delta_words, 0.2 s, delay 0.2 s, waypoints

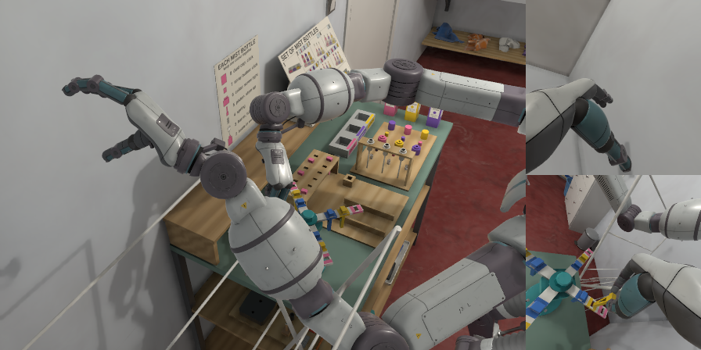R -9 863 883, -24 97 -6, 25 1 -97, 4, tips 22 44 153, 23 82 154, 9 55 82. L -319 456 686, -97 18 17, 17 98 -10, 119, tips 21 14 152, 30 -130 154, 6 -130 154. Camera 1158, -2 65 76, 100 4 0

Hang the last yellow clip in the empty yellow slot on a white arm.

R left 1 down 4 away 1 cw 1 close 4t501504499i500496499m500500500 L right 0i500500500m500500500
